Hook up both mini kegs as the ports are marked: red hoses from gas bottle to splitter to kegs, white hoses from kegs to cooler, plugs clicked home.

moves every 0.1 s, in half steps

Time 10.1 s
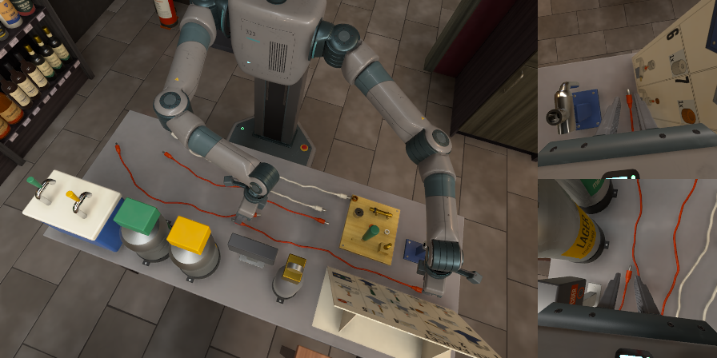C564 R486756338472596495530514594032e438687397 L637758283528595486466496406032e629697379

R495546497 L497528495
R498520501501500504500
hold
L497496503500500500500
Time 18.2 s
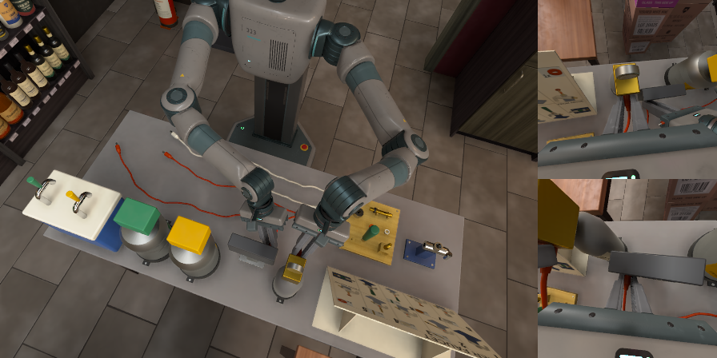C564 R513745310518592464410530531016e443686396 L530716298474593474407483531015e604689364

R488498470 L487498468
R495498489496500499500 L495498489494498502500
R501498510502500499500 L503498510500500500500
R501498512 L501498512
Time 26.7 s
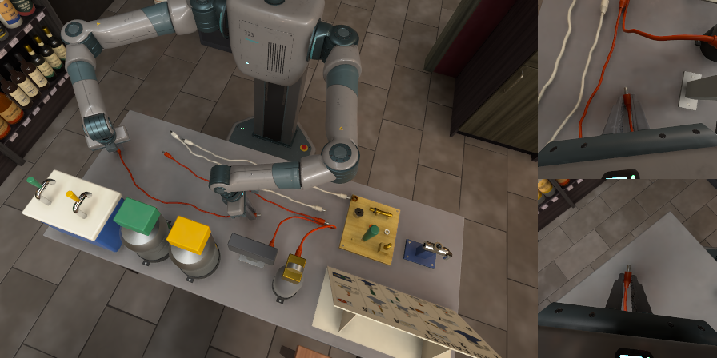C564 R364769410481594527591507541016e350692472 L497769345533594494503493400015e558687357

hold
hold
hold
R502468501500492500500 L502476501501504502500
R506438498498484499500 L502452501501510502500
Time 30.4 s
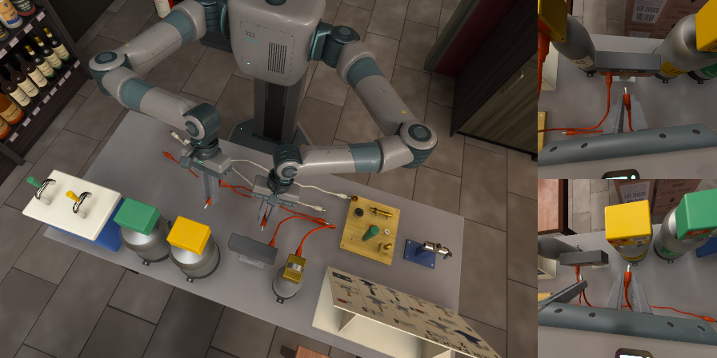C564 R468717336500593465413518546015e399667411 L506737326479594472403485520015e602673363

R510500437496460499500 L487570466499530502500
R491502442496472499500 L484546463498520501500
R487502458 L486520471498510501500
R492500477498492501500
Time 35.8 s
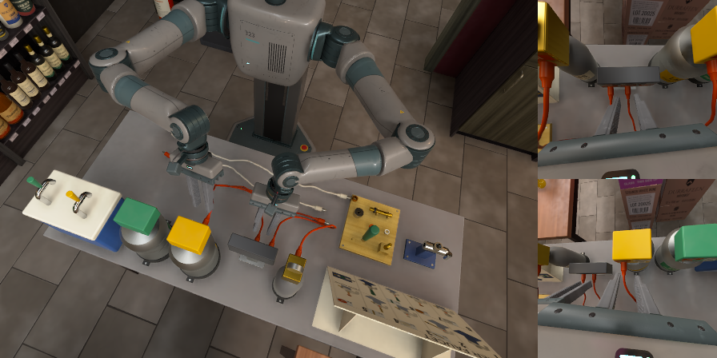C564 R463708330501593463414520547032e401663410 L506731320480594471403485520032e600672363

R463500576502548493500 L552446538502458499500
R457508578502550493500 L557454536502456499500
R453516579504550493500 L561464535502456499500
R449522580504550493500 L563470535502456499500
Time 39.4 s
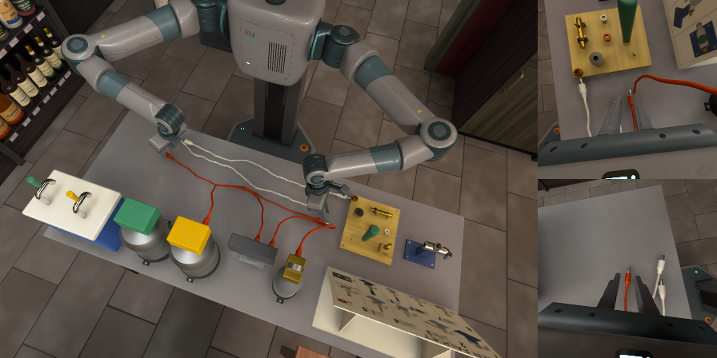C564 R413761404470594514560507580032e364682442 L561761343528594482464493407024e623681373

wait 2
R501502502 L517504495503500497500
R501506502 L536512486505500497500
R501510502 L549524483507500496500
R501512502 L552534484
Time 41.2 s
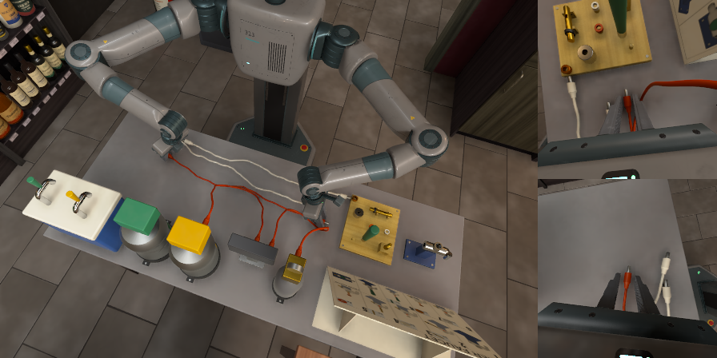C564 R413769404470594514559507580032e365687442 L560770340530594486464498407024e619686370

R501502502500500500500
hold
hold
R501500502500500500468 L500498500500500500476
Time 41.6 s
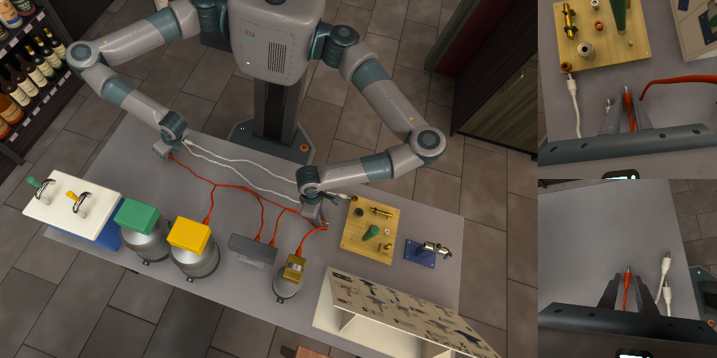C564 R413769404470594514559507580032e365687441 L558770341530594486464498407024e618686370

hold
L501500502
hold
hold
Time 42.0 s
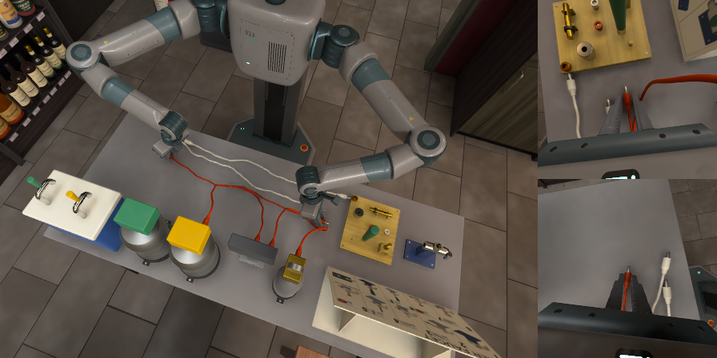C564 R413769404470594514559507580015e365687441 L558770341530594486464498407024e618686370

L501498502
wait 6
L500498500
hold
hold
L501498502
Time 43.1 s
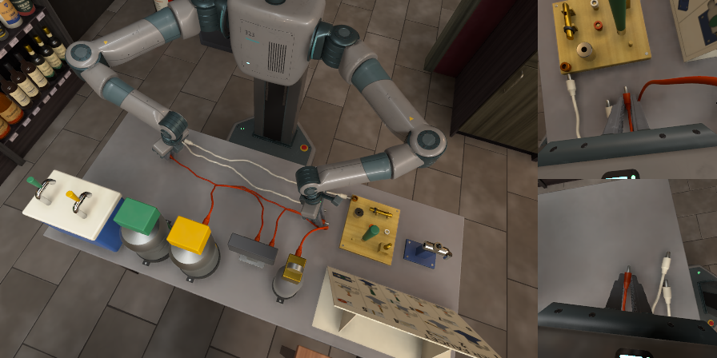C564 R413769404470594514559507580015e365687441 L558770341530594486464498407015e618686370

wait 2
R501470502500494500500 L499478513498506501500
R500440500500488500500 L496462524498514501500
R502406491498476499500 L491452542499528502500
R504388482496466499500 L483454559499538502500
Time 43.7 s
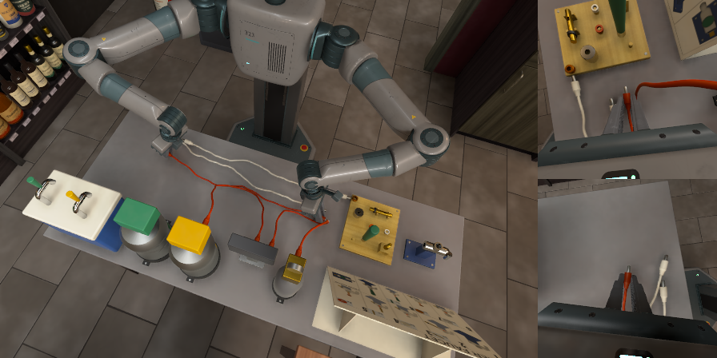C564 R413762404469594512554507584015e364683442 L558766343528594484458497409015e620684371

R505392472493458498500e498432509 L474454565499544504500e514474507
R507404465493454496500 L463446562499546504500
R507418459493452496500 L445432550500546506500
R511428456493452496500 L430416540500546506500
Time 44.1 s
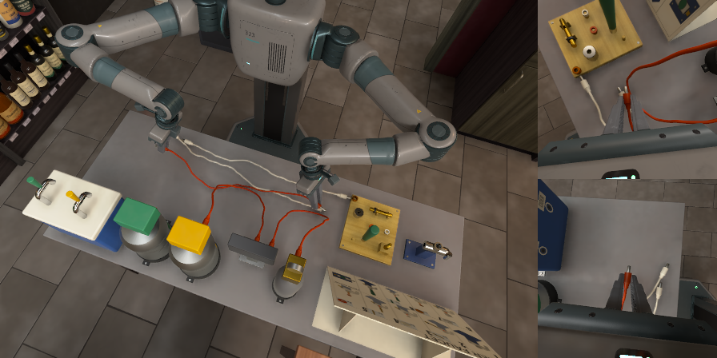C564 R414746398470595501533510594015e364673444 L552757353521595476437494422015e622679372

R512434453493452496500 L417402529500546508500
R514438451493452498500 L411396522500544508500
R515444448493450498500 L406392513500544508500e450438483
R517446448493450498500 L404390505498544507500e448436483
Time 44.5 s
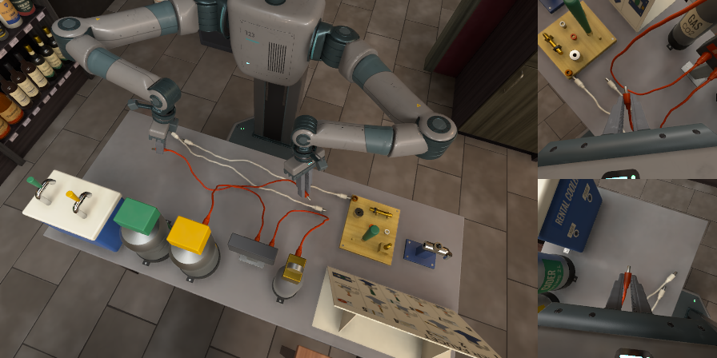C564 R416736390473596490507513599015e364668444 L539742356510595472420491441015e616671370

R518450445494450500500 L402390497498544507500e442436485
R518454445494450500500 L402392489497544505500
R520456445496450501500 L401396479497544505500
R522460442496450501500 L402398468497544503500
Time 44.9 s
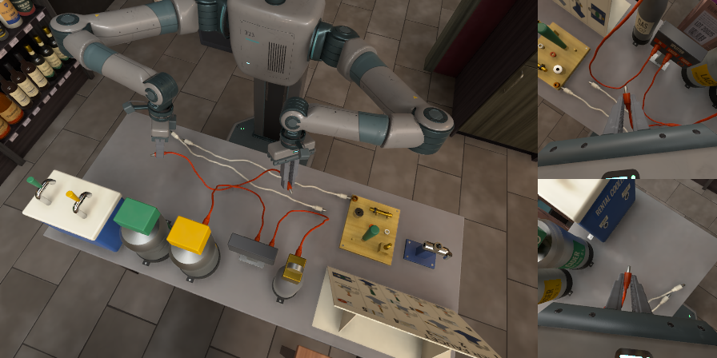C564 R419729381477595480479515597015e365665444 L523724354500595470408488462015e607661367

R524462442496450501500 L404402458497544503500
R523464440497450503500 L405406447496544501500
R523466440497452503500 L408410436496544499500
R525468439499452504500 L410424429495542497500e431470490
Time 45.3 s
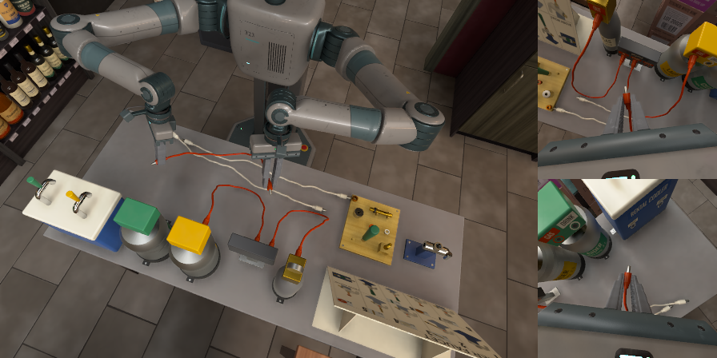C564 R422724373482595474456516588015e367663441 L509711347493595469402488483015e597655365

R527472439499450504500e520488476 L421468428495542497500
R526476437499450504500 L434520433494542500500
R528478436497450505500 L457574447494536500500
R528480436497450505500 L477610463496532501500
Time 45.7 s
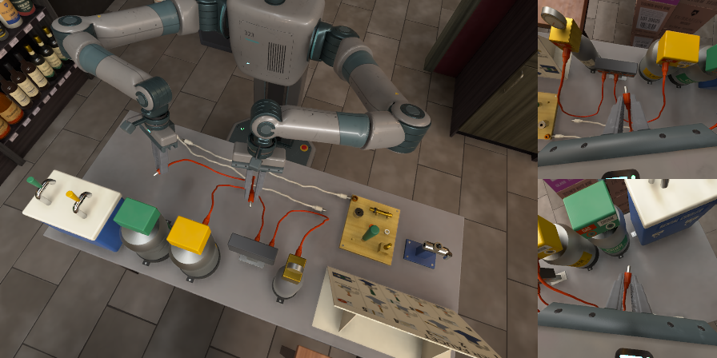C564 R427719361489594469431515571015e370661437 L496709335487594470401489509015e589656363

R526482435498450507500 L489630474497526503500
R522484434500450506500 L495636481499524502500
R513488434499452504500 L495638483499524502500
R503494433499454502500 L495632483499524502500
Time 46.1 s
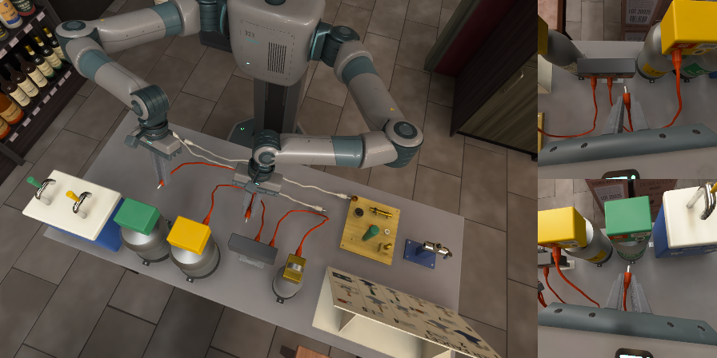C564 R431717351495594467414512549015e374662433 L494730331482594471403488523015e591669360

R492498432497462503500 L491606473499518502500
R485502436498474501500 L487574468501512502500e490544494
R487502454498484501500 L488538472
R491500475 L493516483
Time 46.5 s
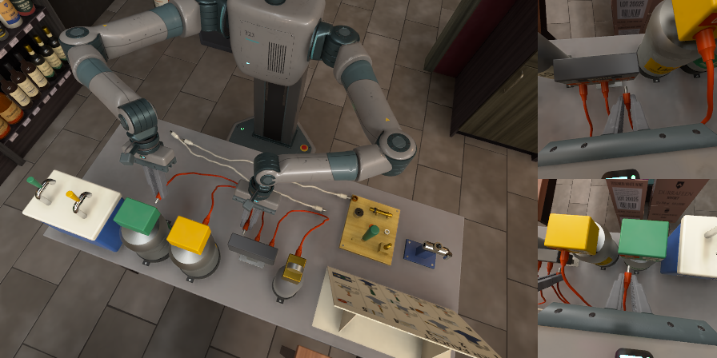C564 R429717340500594466406512533015e376664429 L492745326479594473406487531015e590678359

hold
hold
L501498502498500501500
hold
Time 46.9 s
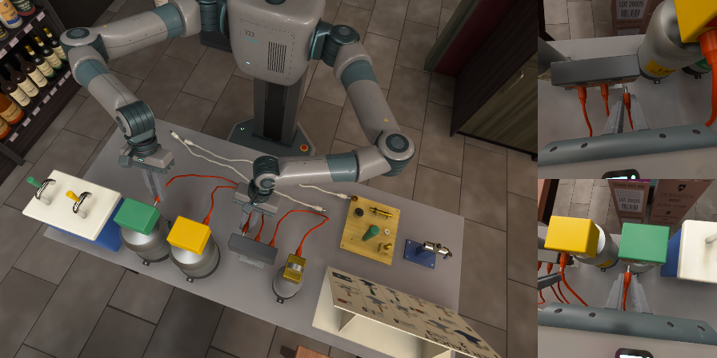C564 R429717339501594465406512531015e377664429 L492745325478594473406487531015e590678359

hold
hold
R499498498 L499498498
R498498492 L498498492
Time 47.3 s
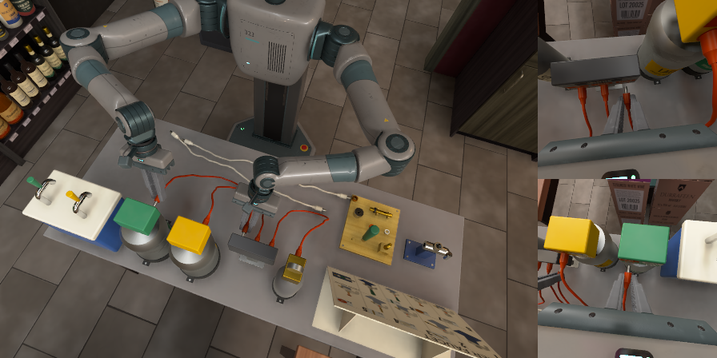C564 R429717338501594466406512532015e377664429 L492746325478594473406487531015e590678359

R496498486 L494498487
R495498483 L493498483
R495498481 L493498481
R492496479 L492498479
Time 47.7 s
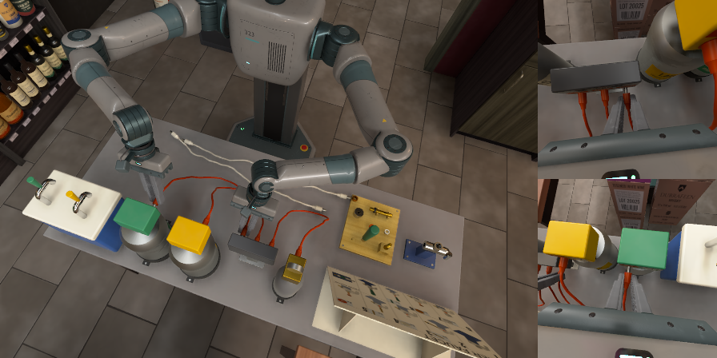C564 R428717336501594466406512532015e378664428 L491746322478594473406487531015e589678359

R490498472496500501500 L491498473496500501500
R487498466492502502500 L489498466494500502500
R485498460490502503500 L487498458490498503500
R484498455488502503500 L486496454490498503500
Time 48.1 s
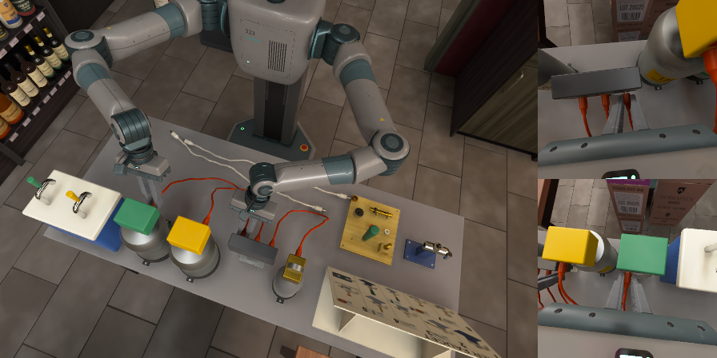C564 R427717333500594465406512532015e380665426 L490746320479594473406488532015e587679359

R484498457 L486498454
L488498464
hold
L490502470491498505500
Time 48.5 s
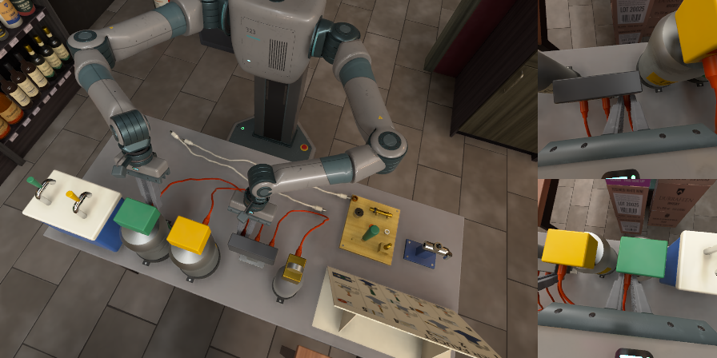C564 R426717332500594465406512532016e381666425 L490745318479594472406488532015e585679359

hold
hold
hold
R495498491496500501500 L497500490496500501500
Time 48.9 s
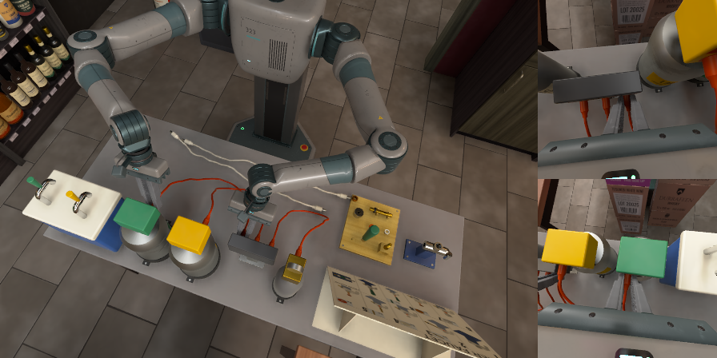C564 R426717332500594465406512532015e381665425 L490745318479593472406488532015e585679358

R503498510500500500500 L505498509501500498500
R503498512502500499500 L505498511
R503498510 L503498510
R502498508500500500500
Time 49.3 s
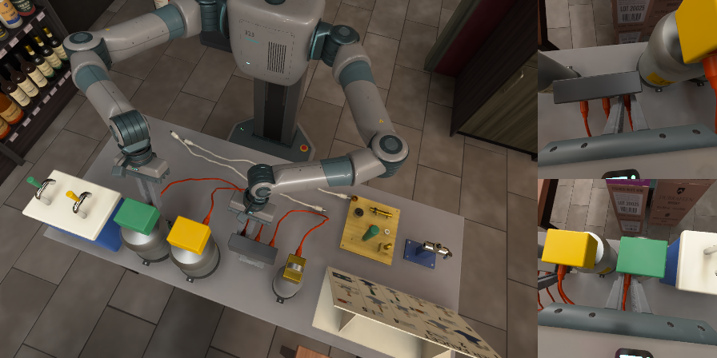C564 R426717332500594466406512532015e379665426 L490745318479594472406489532015e586678358

L502498506500500500500
hold
hold
hold
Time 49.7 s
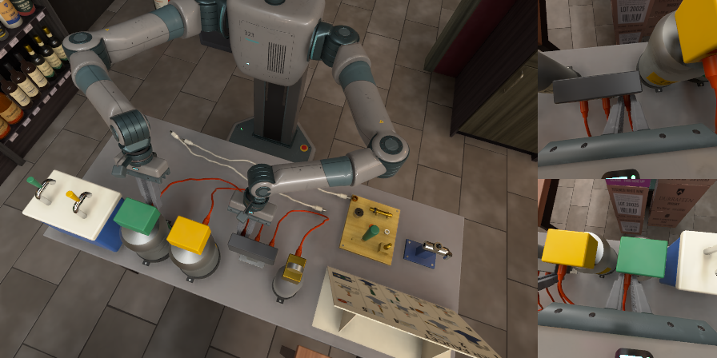C564 R426717332500594465406512532015e379664426 L490745318479594472406489532015e586678358

R502498508
R502496506500500500500 L501496504500500500500 B500500500
R502496506
hold
hold
R501496504
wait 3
L501498502
hold
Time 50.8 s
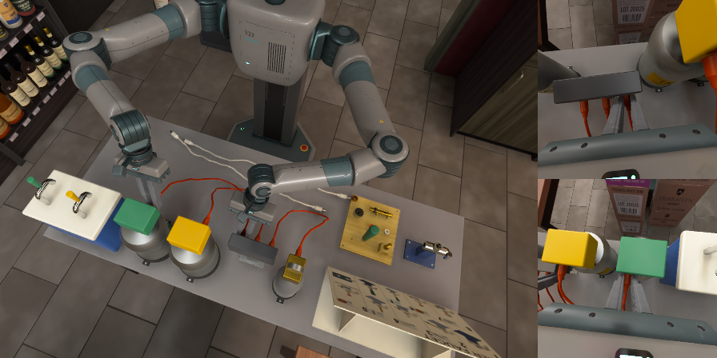C564 R426717332500594465406512532015e379665426 L490745318479594472406489532015e586678358

hold
hold
R501498502500500500517 L501498502500500500517
hold
hold
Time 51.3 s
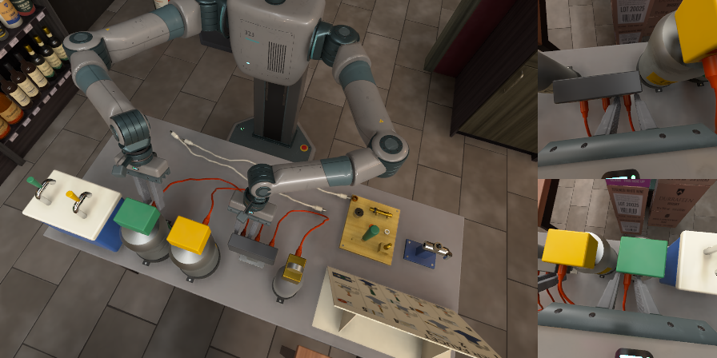C564 R427717332500594465406512532032e379665426 L490745318479594472406489532032e586678358

R501498502
R501496504 L501496504
R504474514500502500500 L505478509
R507450527500504500500 L507458517
R509442549499516498500 L518434528500492500500
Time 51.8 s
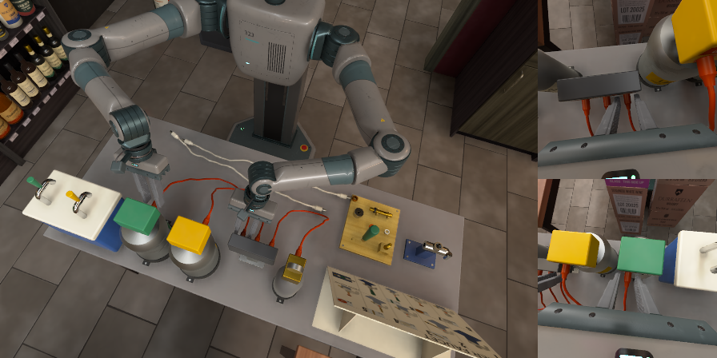C564 R427714333500594465406512533032e379663427 L490743319479594472406489532032e587677359

R509450570499530496500 L527420538501482502500
R505470581498542494500 L538420541502470501500
R500486585500548494500 L546430539502462501500
R495500580500550494500 L554444537502458501500
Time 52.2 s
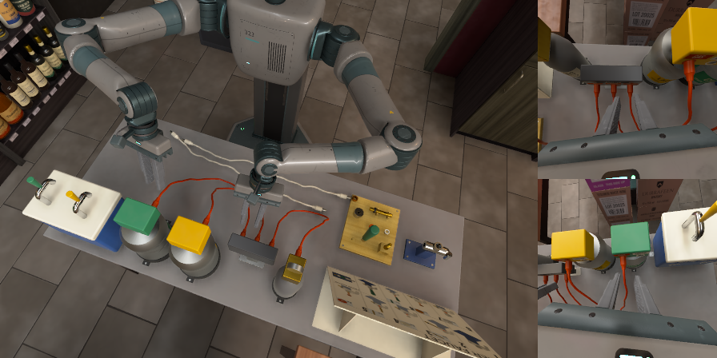C564 R428708346494593465416515553032e375659432 L496730325483594469402488516032e591670360

R490510577502550493500 L557454536503458503500
R487516576502550493500 L561460535503458503500
R483520575502550493500 L565468534503458503500
R480524572501550496500 L567474534502458501500
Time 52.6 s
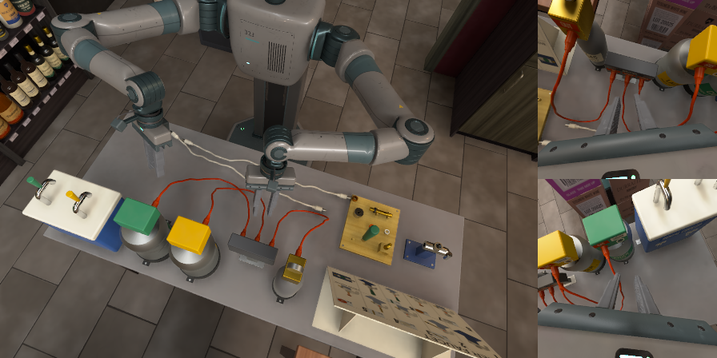C564 R426710357489594467432517572032e372658437 L505724330488594468401486495032e597666362

R475530569501550496500 L569480533502458501500
R473534567501550496500e480508524 L571486535504458501500
R470538566500550494500e478510527 L575492533504456501500
R470540564500550494500 L577496533502456501500
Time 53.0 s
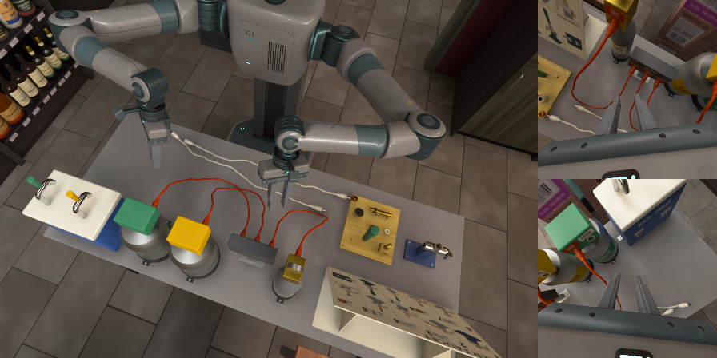C564 R421717368482594472458519589032e368659441 L517722336496594467406485469032e604665365

R467544563501552496500 L579500532502456501500
R465548561503552495500 L579502532502458501500e549496522
R463550562503550495500 L581506532502458501500
R462552560503550495500 L581508532502458501500
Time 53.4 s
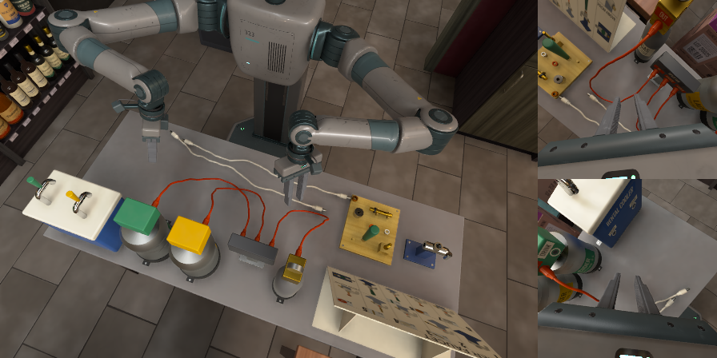C564 R415725378478595478486519597032e364663445 L530722341502595468416484448032e612664369

R460550560501550496500 L581510532502458501500
R463552562501550496500 L581514532504458501500
R465554563501550496500 L579520532504458501500
R471556568503550497500 L577528531504456499500
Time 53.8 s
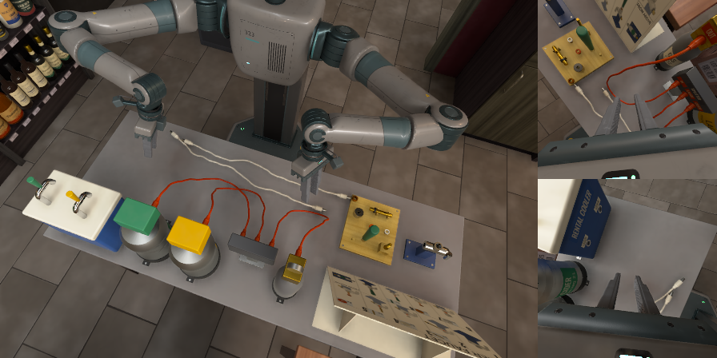C564 R409733388475596485514518597032e360668451 L543725346508595471431484429032e621666373

R474558573503552497500e484528525 L572538530504456499500
R485560581506550498500e487528520 L566552528503456497500
R492564587506550500500e488526518 L559566527503458495500
R506568600511548501500e491534511 L548586524504460493500
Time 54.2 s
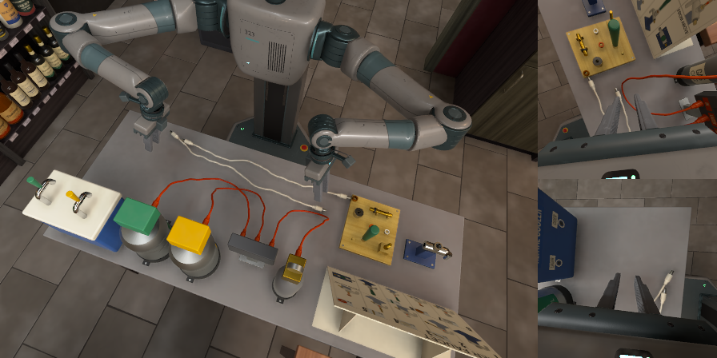C564 R406744400473596495541516590032e357672455 L553734350516596475450487414032e626670376

R519572609513548503500e498536499 L536602519504464491500
R536572617516544504500 L521612515506468490500
R546570618516540506500 L511614511505474488500
R549562605516532504500 L505600509504478491500
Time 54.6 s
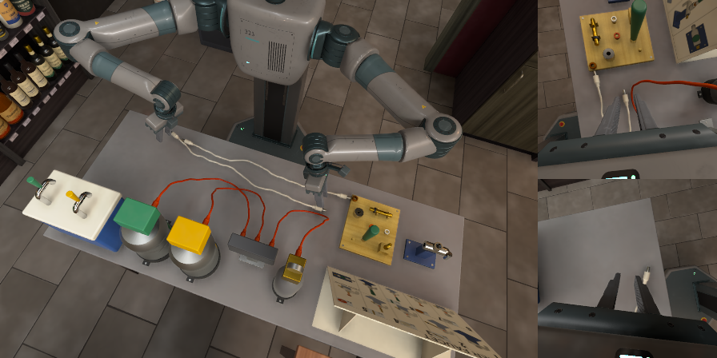C564 R411755418471595510561510579032e357678454 L557752352526595482465492407032e624677374

R542548588514526505500 L502580508502484493500
R528530559 L502552506501490496500
R516516535506508500500
hold
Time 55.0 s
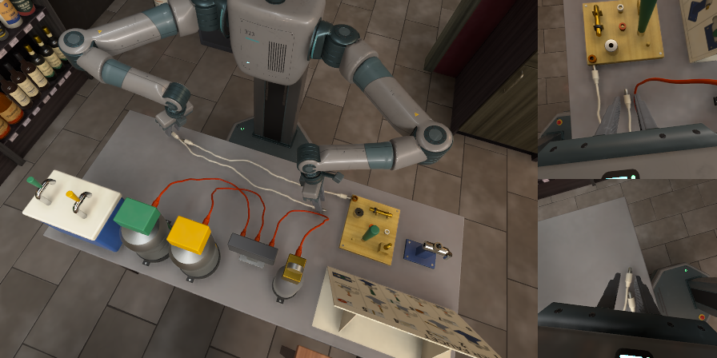C564 R416760427471594517567507573032e359684451 L557760353529594485471493405032e621683371

R503502505502502499500 L499502502
hold
hold
R501498502
hold
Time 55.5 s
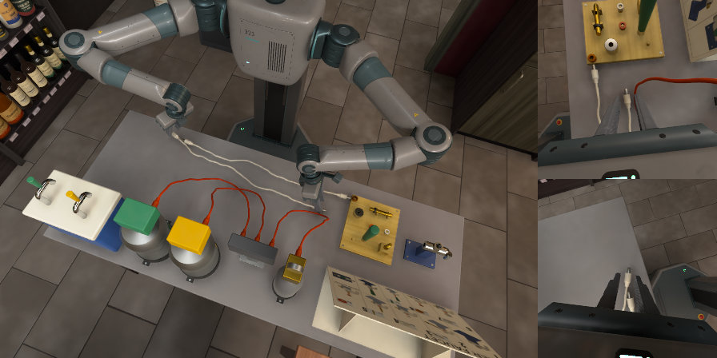C564 R416761428471594518568507573032e359684450 L557761353529594485471493405032e621683371

hold
R501504502 L499512504500500500492
R501512502499498498500 L499526504500498500500e493510496
R501520502 L499536504e493516496
R500522500 L499536504e493512496
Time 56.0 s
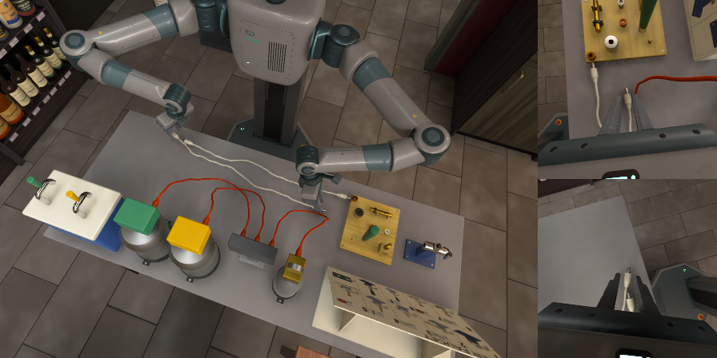C564 R416762428472594518568506573032e359685451 L557764353530594485471494404024e620684371

R500522500498498501500 L500524508e498514499
R501520502 L504512514e500504500
R501518502 L504504515e502504501
R501516502500500500500 L504500514
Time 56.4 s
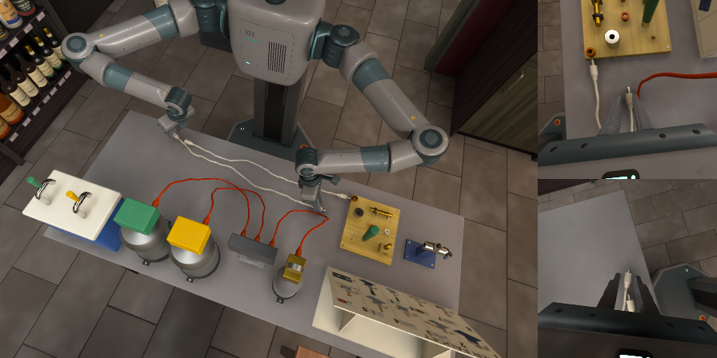C564 R416766428471594517567507574032e359687450 L557767354529594485471494404024e620686371

R501518502 L503506510
R501518502 L501512504
R501514502 L501512504
R501508502 L501508502
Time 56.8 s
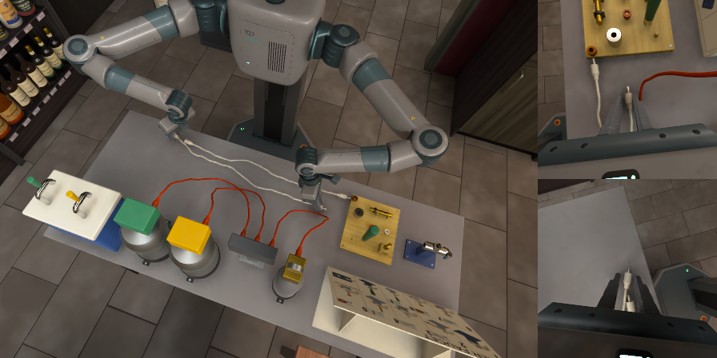C564 R416769428472594517567507574032e359689450 L557769355529594485471493404024e620687371

hold
hold
R501500502500500500468 L501498502498500501476
hold
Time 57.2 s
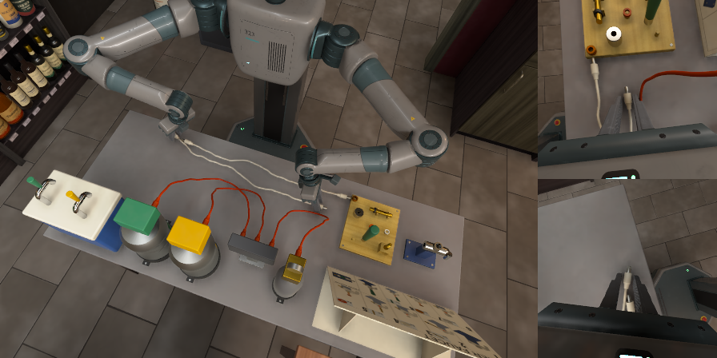C564 R416769428472594517567507574016e359690450 L557769355529594485471493404016e620687371

L501500502
L501500502500500500500
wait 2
R500470500500494500500 L496482509500506500500
R499438496498486501500e498456501 L491464521501512502500e498494501
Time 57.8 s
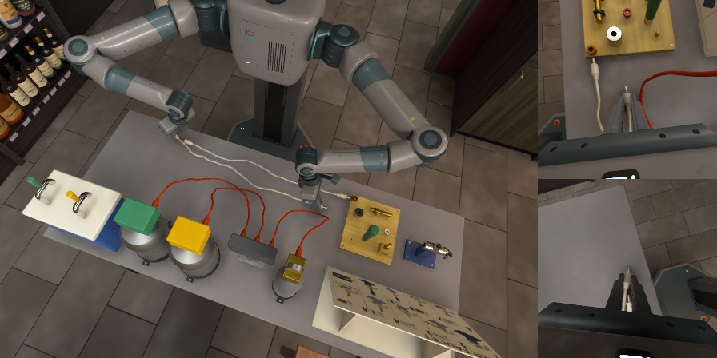C564 R416769428471594517567507574015e359689450 L557769355529594484471493405016e620687371

R493414483498472499500e493438506 L484456540499524502500e502478499
R486410471496460499500 L476460558499534502500
R478428456495452497500 L466466565499542502500
R473446445493450498500 L451466565499544504500
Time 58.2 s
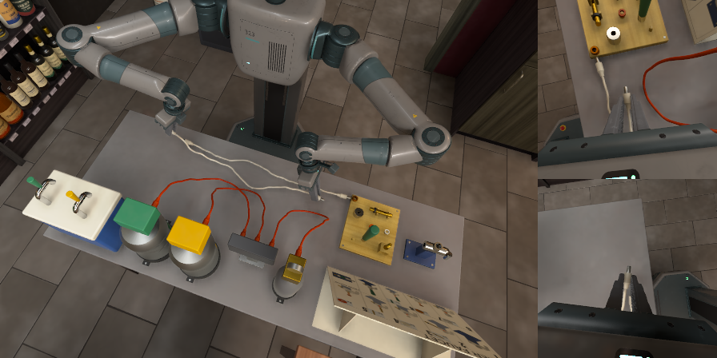C564 R414756423470595509551508585015e358680452 L554763363525595479456492411016e620684371

R469466438493450498500 L433464558499544504500
R468476434493450498500 L414458548500544506500
R470482434493448498500 L397452534500540508500
R470484436494448500500 L385448525500538508500e411468462
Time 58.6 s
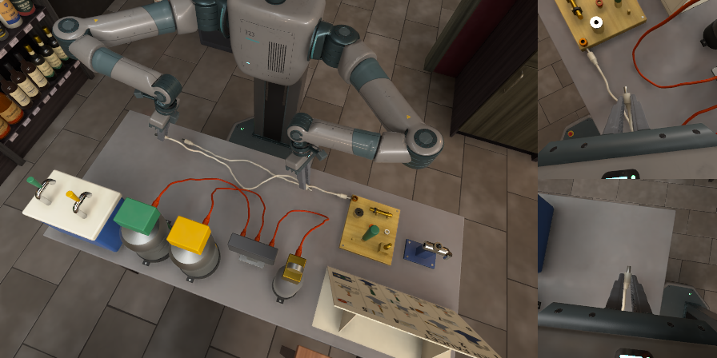C564 R410751413471596498526510596015e356677456 L541757370516595473436489424016e611681366

R471484437494448500500e490486523 L379448518502536508500e406464465
R471484437496448501500 L376446517500536508500e404460468
R471484437496448501500 L375444511500538508500
R473486439498448501500 L375444507501538510500
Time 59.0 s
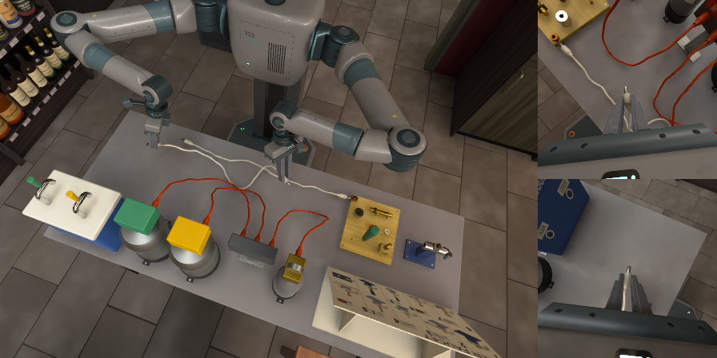C564 R405749404473595489501512599015e354675460 L524749372508596472424487436016e595675361

R475486438496448501500 L378444500500540508500
R475486438499448502500 L378442492498540509500
R476486440499448502500 L379442483498542507500
R476486440499448504500 L383442474497542505500
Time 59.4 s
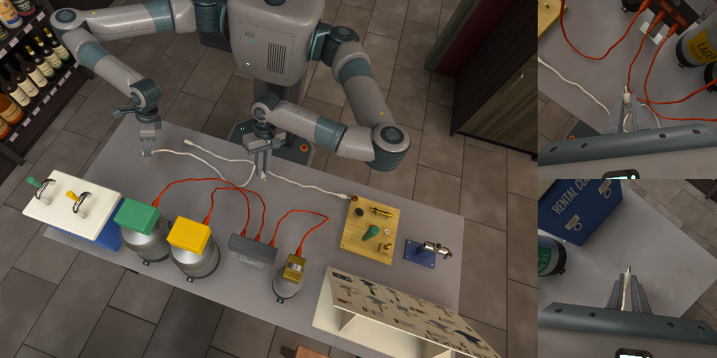C564 R401747392477595480469512594015e353675463 L502739371496596471411484457016e582670359

R476488442499448504500e498494507 L386440462497544503500e439470496
R477488444499448504500e499492504 L390440455495544503500e444468499
R477490444500448506500 L394440446495544503500
R477490444502448506500 L400442438492544502500
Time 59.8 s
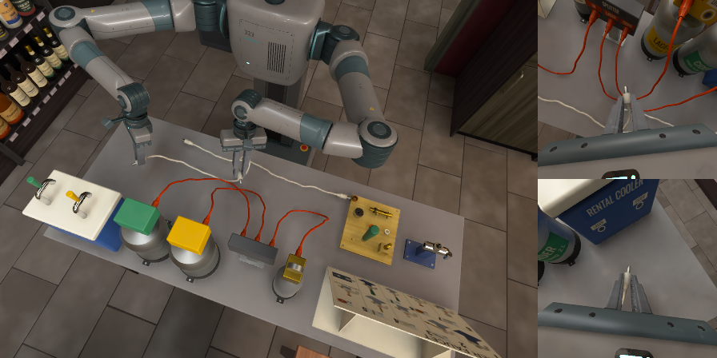C564 R396746383482595474443511581015e353674464 L483730364488595471404482480016e572665358

R477492444502448506500 L405442430492544500500
R477492444502448506500 L409444423492544500500
R477498444500448508500 L414448418492544500500
R479506444500448508500 L420452412492544500500
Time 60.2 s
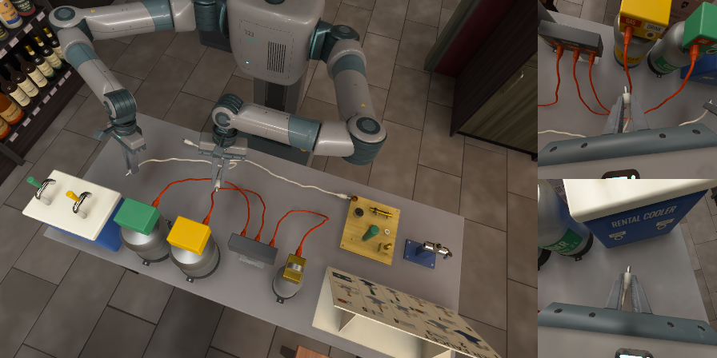C564 R393745375486595471424509565015e353674464 L470722354483594472402482502016e564662358

R479522439500448506500 L430466403494544500500
R479536437501450504500 L441478396494542502500
R476540436501460502500 L455492404496532501500
R477536438501472502500 L470498421
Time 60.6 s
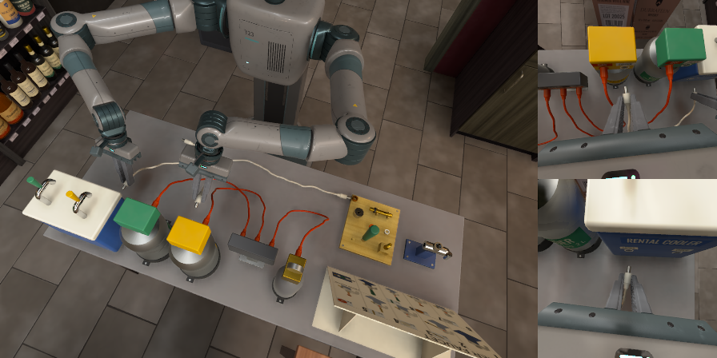C564 R389750364493595469408506538015e354677460 L457717336476594475405483528016e558663359

R486522454499484502500 L484500450
L493498475
L500498492498502501500
hold
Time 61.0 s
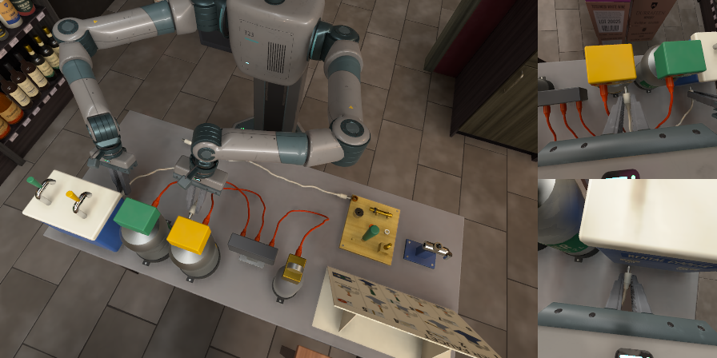C564 R387753358495594468405505532015e356679457 L455717330475593475407483531016e556664359

hold
L504500499
hold
R502498501
